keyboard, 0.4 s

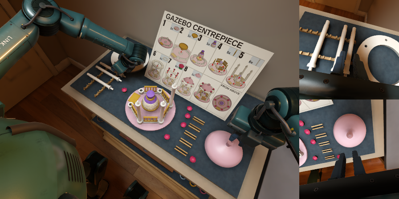R 257 467 153, 0 100 1, 82 0 -57, 17. L -158 579 538, -56 73 38, 56 0 83, 20. Base. Camera 647, 0 85 53, 100 0 0

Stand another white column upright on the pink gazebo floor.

L> a2 f5 w5 i1 j1
